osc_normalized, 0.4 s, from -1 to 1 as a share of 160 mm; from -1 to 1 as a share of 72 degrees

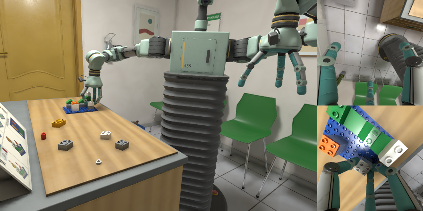R 156 -547 51, 2 -7 -100, -81 58 -6, 20, tips 0 -37 146, 4 6 146, -8 5 144. L 481 227 250, 0 0 -100, 0 -100 0, 142, tips 0 82 147, 71 -41 147, -71 -41 147. Base. Camera 1067 27 298, -95 -21 -23, -22 97 6

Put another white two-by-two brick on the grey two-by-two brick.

[-0.002, 0.000, -0.022, 0.004, -0.005, 0.000, 0.67, 0.000, 0.110, -0.051, -0.119, -0.074, -0.132, 0.115, -0.066, -0.112, 0.000, 0.000, 0.000, 0.000, 0.000, 0.000, -1.00, 0.000, 0.000, 0.000, 0.000, 0.000, 0.000, 0.000, 0.000, 0.000, 0.000, 0.000, 0.000]
